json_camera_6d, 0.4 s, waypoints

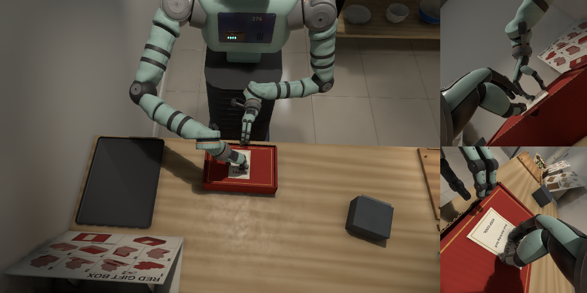R 54 66 1051, -3 42 91, 97 24 -8, 31, tips 13 18 105, 18 61 106, 4 61 105. L 90 -31 1077, -16 97 16, 7 -15 99, 19, tips 13 -24 105, 17 -55 105, 3 -55 106. Base. Camera 1924, -3 -44 -90
{"right": {"position": [0.054, 0.066, 1.051], "rotation": [0.247, -0.875, 0.417, 0.969, 0.236, -0.078], "gripper": 0.031, "thumb": [0.013, 0.018, 0.105], "index": [0.018, 0.061, 0.106], "middle": [0.004, 0.061, 0.105]}, "left": {"position": [0.090, -0.031, 1.077], "rotation": [-0.985, -0.169, 0.046, 0.071, -0.150, 0.986], "gripper": 0.019, "thumb": [0.013, -0.024, 0.105], "index": [0.017, -0.055, 0.105], "middle": [0.003, -0.055, 0.106]}, "base": [0.000, 0.000, 0.000]}

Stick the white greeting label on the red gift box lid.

{"right": {"position": [0.057, 0.031, 1.055], "rotation": [0.245, -0.878, 0.412, 0.969, 0.238, -0.068], "gripper": 0.031, "thumb": [0.013, 0.017, 0.105], "index": [0.017, 0.061, 0.106], "middle": [0.004, 0.062, 0.106]}, "left": {"position": [0.161, -0.022, 1.024], "rotation": [-0.983, -0.175, 0.052, 0.079, -0.152, 0.985], "gripper": 0.065, "thumb": [0.012, 0.002, 0.105], "index": [0.017, -0.080, 0.106], "middle": [0.003, -0.080, 0.106]}, "base": [0.000, 0.000, 0.000]}
